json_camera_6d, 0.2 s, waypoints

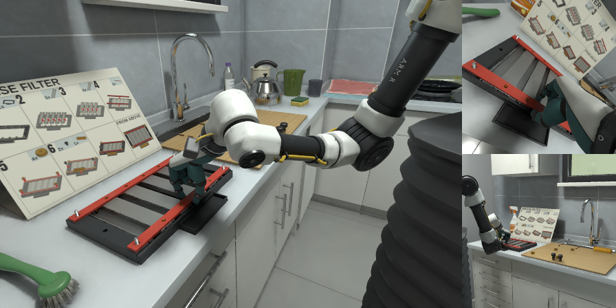R -92 93 570, 1 90 44, -88 -20 44, 11, tips 15 29 124, 15 67 125, 7 45 63, -10 42 56, -22 42 51. Base. Camera 359, -2 -90 -43
{"arm": {"position": [-0.092, 0.093, 0.570], "rotation": [-0.480, 0.388, -0.787, -0.877, -0.200, 0.436], "gripper": 0.011, "thumb": [0.015, 0.029, 0.124], "index": [0.015, 0.067, 0.125], "middle": [0.007, 0.045, 0.063], "ring": [-0.010, 0.042, 0.056], "little": [-0.022, 0.042, 0.051]}, "base": [0.000, 0.000, 0.000]}

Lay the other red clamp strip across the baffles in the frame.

{"arm": {"position": [-0.092, 0.084, 0.566], "rotation": [-0.480, 0.388, -0.787, -0.877, -0.201, 0.436], "gripper": 0.012, "thumb": [0.015, 0.029, 0.124], "index": [0.015, 0.065, 0.125], "middle": [0.007, 0.045, 0.063], "ring": [-0.011, 0.042, 0.056], "little": [-0.021, 0.042, 0.051]}, "base": [0.000, 0.000, 0.000]}
